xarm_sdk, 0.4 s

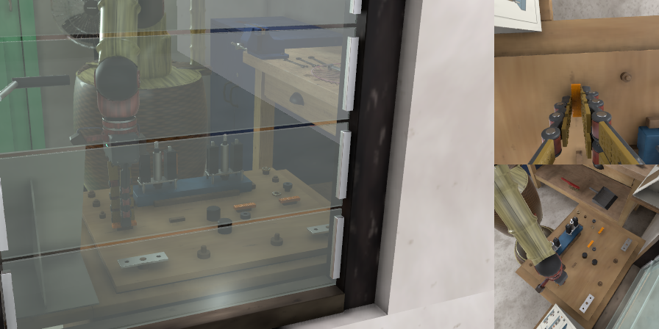R 594 -231 45, 0 0 -100, -100 7 0, 12. Base. Camera 1772 -566 596, -83 43 -34, 45 89 2
arm.set_servo_cartesian([594.1, -230.8, 45.4, -179.8, 0.2, -93.8])
arm.set_gripper_position(77)
base.move(0.0, 0.0, 0.0)

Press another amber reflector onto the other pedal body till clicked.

arm.set_servo_cartesian([581.7, -168.7, 64.5, -179.4, -6.0, -93.9])
arm.set_gripper_position(0)
base.move(0.0, 0.2, 0.0)
